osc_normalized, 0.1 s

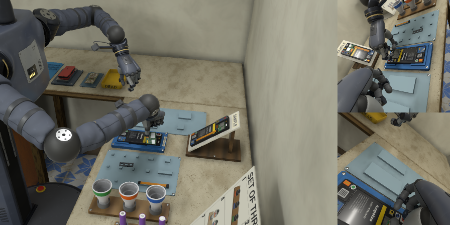R 526 12 846, -3 4 -100, 3 100 4, 6, tips 16 33 103, 18 64 107, 7 44 67, -10 41 59, -22 41 53. L 404 188 921, 0 0 -100, -67 74 0, 23, tips 16 -20 107, 17 -73 108, 6 -43 74, -10 -40 66, -22 -39 59. Base. Camera 714 -1049 1644, -9 83 -55, 99 13 3

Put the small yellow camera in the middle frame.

[-0.043, -0.132, 0.006, -0.005, -0.015, 0.030, 0.69, 0.002, -0.007, 0.003, 0.000, 0.000, 0.000, 0.000, 0.000, 0.007, 0.000, -0.006, 0.010, 0.000, 0.000, 0.000, 0.000, 0.000, 0.000, 0.000, 0.000, 0.000, 0.52, 0.000, 0.000, 0.000, 0.000, 0.000, 0.000, 0.000, 0.000, 0.000, 0.000, 0.000, 0.000, 0.000, 0.000, 0.000, 0.000, 0.000, 0.000]
